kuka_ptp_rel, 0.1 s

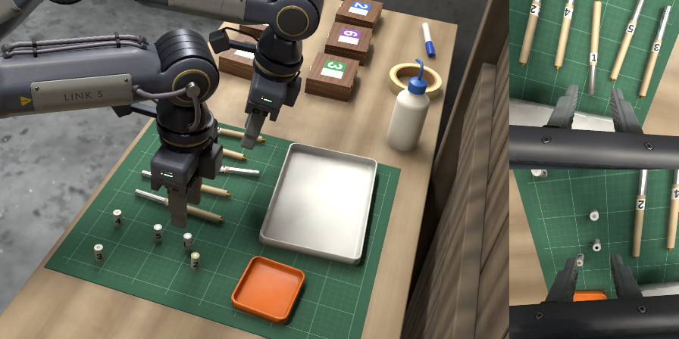R joints -41 72 -18 30 0 90 34, 566 136 86, 0 0 -100, 0 100 0, 38. L joints 4 53 -7 37 -14 100 3, 596 323 90, -21 -4 -98, -19 98 0, 37. Torso joints 443. Camera 810 -440 717, -19 72 -66, 95 31 6

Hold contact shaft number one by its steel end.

R: PTP_REL {A1 0.08, A2 0.26, A3 0.04, A4 0.87, A5 -0.01, A6 -1.13, A7 0.01}
L: PTP_REL {A1 0.13, A2 -0.36, A3 -0.02, A4 2.59, A5 0.02, A6 -2.23, A7 0.36}
